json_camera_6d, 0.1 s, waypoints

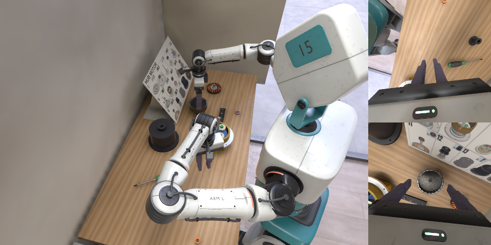R 75 -128 1384, 3 66 75, -1 -76 66, 122. L 79 172 1029, 4 65 76, -96 23 -15, 25. Base. Camera 1052, -4 -66 -75
{"right": {"position": [0.075, -0.128, 1.384], "rotation": [-0.999, 0.025, 0.020, -0.006, -0.755, 0.656], "gripper": 0.122}, "left": {"position": [0.079, 0.172, 1.029], "rotation": [0.269, 0.721, -0.639, -0.962, 0.228, -0.148], "gripper": 0.025}, "base": [0.000, 0.000, 0.000]}

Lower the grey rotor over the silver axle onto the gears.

{"right": {"position": [0.075, -0.116, 1.401], "rotation": [-0.999, 0.025, 0.020, -0.005, -0.745, 0.667], "gripper": 0.122}, "left": {"position": [0.079, 0.173, 1.029], "rotation": [0.280, 0.718, -0.637, -0.959, 0.236, -0.156], "gripper": 0.025}, "base": [0.000, 0.000, 0.000]}
